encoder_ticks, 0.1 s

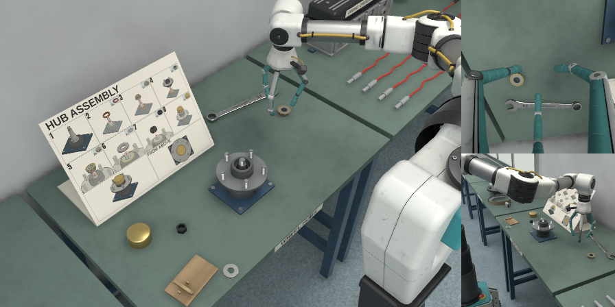R joints 64 51 -74 85 75 -84 -20, 616 -378 98, -1 1 -100, 61 79 0, 71, tips 0 -42 199, 36 22 199, -36 21 199. Torso joints 480. Base. Camera -103 490 1043, 51 -48 -72, -68 -73 0
2779,2628,1202,3010,2898,1096,1819,71,0,-42,199,36,22,199,-36,21,199,480,0,0,2048

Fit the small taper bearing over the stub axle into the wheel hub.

2773,2600,1203,2872,2897,1133,1711,72,0,-42,199,36,22,199,-36,21,199,480,0,0,2048
